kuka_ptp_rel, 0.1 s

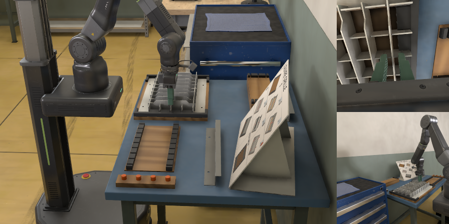R joints 16 36 107 0 37 -16, 415 -169 63, 0 0 -100, 0 -100 0, 20. Torso joints 464. Base. Camera 584 -1817 853, -10 89 -45, 100 9 -3

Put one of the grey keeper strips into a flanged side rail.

PTP_REL {A1 0.02, A2 -0.72, A3 -0.23, A4 -0.01, A5 0.95, A6 -0.01}
